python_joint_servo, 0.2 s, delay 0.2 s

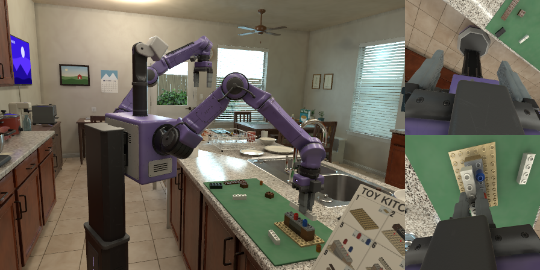R joints 152 26 -47 95 21 -55 71, 355 -615 109, 0 0 -100, -92 39 0, 14. L joints 154 -3 33 39 57 -159 95, 481 95 526, 0 0 -100, 0 -100 0, 94. Torso joints 809. Base. Camera -520 -1046 523, 65 74 -18, 75 -66 3
right.servo_j([2.652, 0.458, -0.824, 1.662, 0.363, -0.965, 1.246])
right.gripper.move(0.014)
left.servo_j([2.683, -0.059, 0.580, 0.675, 0.988, -2.772, 1.661])
left.gripper.move(0.094)
torso.move(0.809)
base.move(0.000, 0.000, 0.000)

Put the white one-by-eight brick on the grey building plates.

right.servo_j([2.636, 0.474, -0.816, 1.669, 0.356, -0.931, 1.231])
right.gripper.move(0.000)
